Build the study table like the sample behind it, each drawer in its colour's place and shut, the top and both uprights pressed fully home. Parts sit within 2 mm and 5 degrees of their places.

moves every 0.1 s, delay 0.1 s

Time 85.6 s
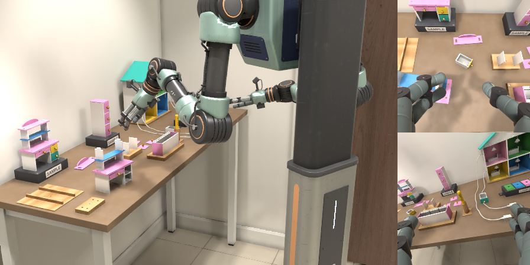C518 R534627731406526523531528591126t500425646i512574647m488574647e634599653 L440621650448582525544501590050t500534645i512467646m488468646e509601572

L484499550501497502500t500501500
L484499549501498502500
L484498549501498502500
L486499542501498501500
L489499534501498501500
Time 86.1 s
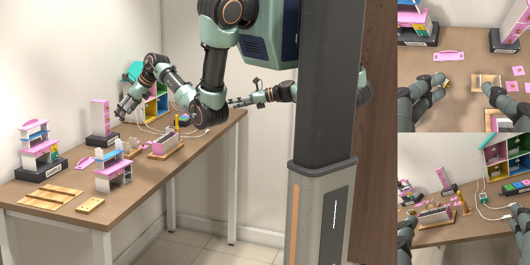C518 R534627731406526523531528591126t500425646i512574647m488574647e634599653 L431621679445581523539501592050t500534646i512467646m488467646e506597606

L494499519
L498499505
hold
hold
hold
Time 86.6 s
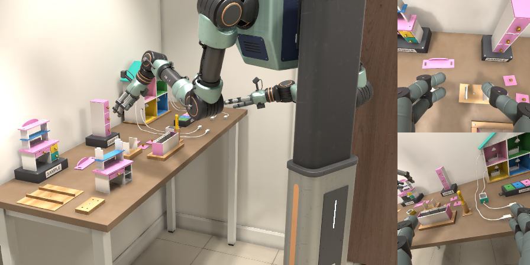C518 R534627731406526523531528591126t500425646i512574647m488574647e634599653 L429621687445580522538501592050t500534646i512467646m488467646e505595610

hold
B501498500
B504491500
B508481500
B512471500
